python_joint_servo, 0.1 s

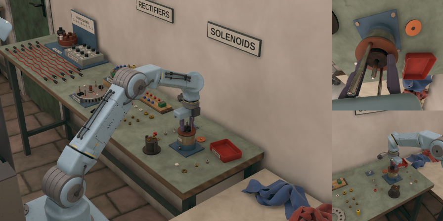R joints -10 45 -4 70 -19 77 74, 677 88 106, -1 0 -100, 100 0 -1, 39. Torso joints 489. Camera -399 -1164 1080, 53 70 -48, 79 -61 -1
arm.servo_j([-0.177, 0.787, -0.067, 1.218, -0.329, 1.352, 1.296])
arm.gripper.move(0.039)
torso.move(0.489)

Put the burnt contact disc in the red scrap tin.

arm.servo_j([-0.177, 0.782, -0.068, 1.213, -0.333, 1.364, 1.291])
arm.gripper.move(0.033)
